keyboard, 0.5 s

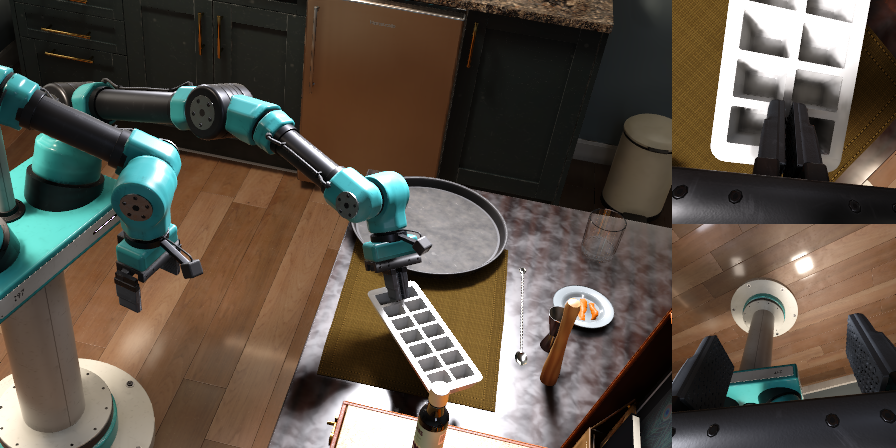R -232 1003 1055, -1 100 1, -46 0 -89, 94. L 202 1139 1209, 23 82 -53, -92 0 -40, 4. Camera 1230, 5 63 78, 100 -7 0

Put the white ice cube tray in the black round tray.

L> d3 r1 w25 x4
